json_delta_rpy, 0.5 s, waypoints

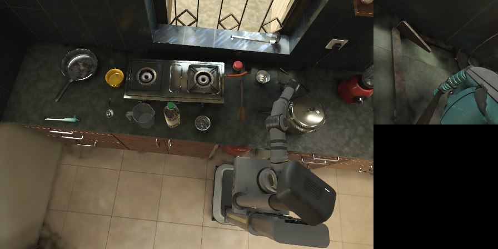R 676 -140 22, -1 1 -100, 78 -62 -1, 43, tips 12 -1 105, 13 73 106, 5 37 57. Base. Camera -80 447 1402, 30 3 -95, 11 -99 1

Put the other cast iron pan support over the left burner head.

{"arm": {"position": {"x": 0.2, "y": 0.2, "z": 20.0}, "rotation": {"roll": -0.4, "pitch": -0.6, "yaw": 0.0}, "grip": 0.36, "thumb": {"thumb_x": 2.7, "thumb_y": 40.1, "thumb_z": -4.9}, "index": {"index_x": 2.2, "index_y": -32.7, "index_z": -5.8}, "middle": {"middle_x": 0.0, "middle_y": 0.0, "middle_z": -3.3}}, "base": {"forward": 0.0, "left": -0.2, "turn_left": 0.0}}
